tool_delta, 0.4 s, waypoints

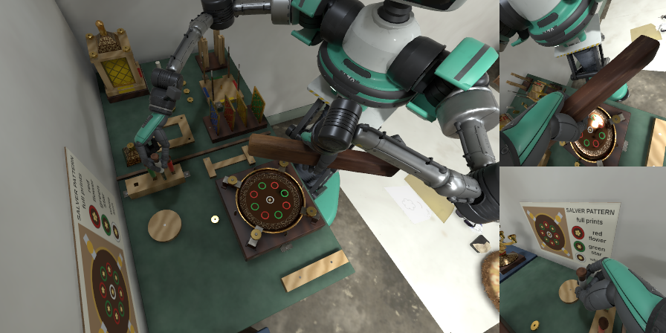R -191 613 350, 34 77 -54, -83 -2 -56, 0, tips 20 45 121, 22 63 124, 5 42 110, -10 38 59, -21 38 55. L 197 520 293, -4 95 -30, -24 -30 -92, 0, tips 17 -52 119, 21 -61 124, 4 -55 123, -12 -54 120, -27 -65 109. Base. Camera 805, 7 86 50, 100 -8 0

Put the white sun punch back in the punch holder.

R436568487489499514500t498510496i499487496m499501501r500500500l500500501 L498503500500498502500t501485492i500514495m500500500r500500500l501502499 B500500500
